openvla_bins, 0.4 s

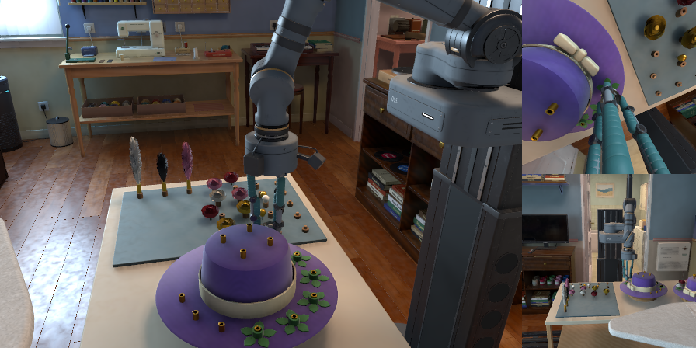R 19 111 890, 0 91 41, -46 -36 81, 37. Camera 1336, 0 -91 -41

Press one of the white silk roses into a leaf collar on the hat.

128 138 133 128 128 128 62
